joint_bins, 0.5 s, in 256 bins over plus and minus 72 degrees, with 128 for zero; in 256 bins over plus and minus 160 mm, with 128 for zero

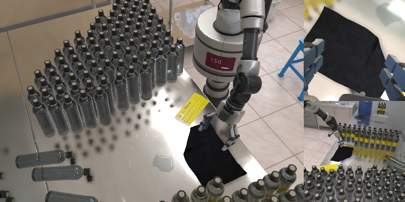R joints -14 51 83 -34 34 69, 662 76 1036, 35 -24 -91, -48 -88 5, 105. Torso joints 193. Camera 1381 93 2032, -62 -24 -75, -34 94 -1

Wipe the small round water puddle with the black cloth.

123 145 123 100 130 184 224 128
